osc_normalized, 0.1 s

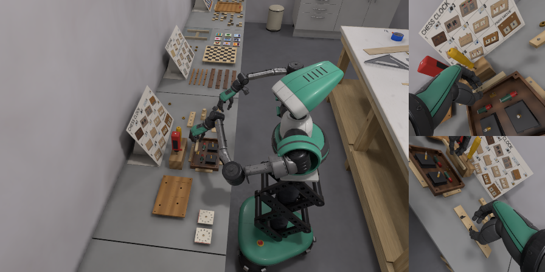R 393 -340 997, 1 -2 -100, 90 43 1, 24, tips 15 27 124, 24 66 126, 6 66 125, -10 40 66, -21 39 60. L 526 -49 983, 0 0 -100, -100 -1 0, 9, tips 15 -35 124, 24 -60 125, 6 -59 125, -10 -43 56, -22 -42 51. Base. Camera 329 1167 2155, 10 -73 -68, -99 -13 1

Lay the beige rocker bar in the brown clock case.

[0.000, 0.000, 0.000, 0.000, 0.000, 0.000, 0.49, 0.000, 0.000, 0.000, 0.000, 0.000, 0.000, 0.000, 0.000, 0.000, 0.000, 0.000, 0.000, 0.000, 0.000, 0.000, 0.000, 0.001, -0.003, 0.000, 0.000, 0.000, 1.00, 0.000, 0.000, 0.000, 0.000, 0.000, 0.000, 0.000, 0.000, 0.000, 0.000, 0.000, 0.000, 0.000, 0.000, 0.000, 0.000, 0.000, 0.000]
